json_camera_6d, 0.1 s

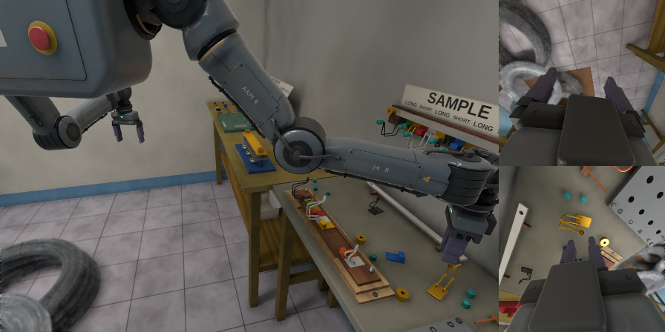R 450 194 592, 1 89 45, -47 40 -78, 26. L -525 -119 1162, 0 89 46, 99 7 -13, 94. Base. Camera 1387, 0 -89 -46
{"right": {"position": [0.450, 0.194, 0.592], "rotation": [0.880, 0.205, -0.429, -0.475, 0.404, -0.782], "gripper": 0.026}, "left": {"position": [-0.525, -0.119, 1.162], "rotation": [0.146, -0.455, 0.878, 0.989, 0.068, -0.129], "gripper": 0.094}, "base": [0.000, 0.000, 0.000]}

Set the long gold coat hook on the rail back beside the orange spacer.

{"right": {"position": [0.459, 0.202, 0.588], "rotation": [0.904, 0.194, -0.382, -0.428, 0.415, -0.803], "gripper": 0.026}, "left": {"position": [-0.526, -0.120, 1.162], "rotation": [0.146, -0.455, 0.878, 0.989, 0.070, -0.129], "gripper": 0.094}, "base": [0.000, 0.000, 0.000]}
